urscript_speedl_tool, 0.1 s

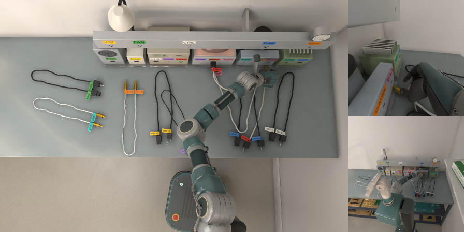R 457 1235 386, 21 82 53, 97 -11 -22, 8, tips 15 30 124, 16 63 126, 7 43 72, -9 40 63, -22 40 56. Base. Camera 2125, 0 99 13, 100 0 0

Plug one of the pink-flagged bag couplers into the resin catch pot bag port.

speedl(in_tool([-0.002, -0.015, 0.004, -0.10, 0.09, 0.18]), a=5)
rq_move(200)
set_thumb([0.000, 0.000, 0.000])
set_index([0.000, 0.000, 0.000])
set_middle([0.000, 0.000, 0.000])
set_ring([0.000, 0.000, 0.000])
set_little([0.000, 0.000, 0.000])
set_base([0.000, 0.000, 0.00])
